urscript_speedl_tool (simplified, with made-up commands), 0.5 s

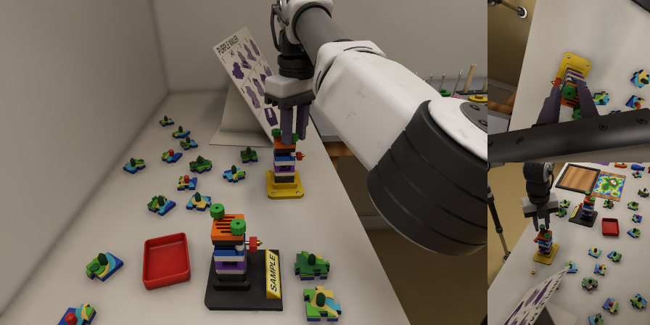R 86 257 524, -1 100 1, -82 -1 -57, 26. Base. Camera 386, -3 51 86, 100 5 0

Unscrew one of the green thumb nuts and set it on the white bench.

speedl(in_tool([0.001, 0.000, 0.000, 0.01, 0.00, -1.18]), a=5)
rq_move(250)
set_base([0.000, 0.000, 0.000])
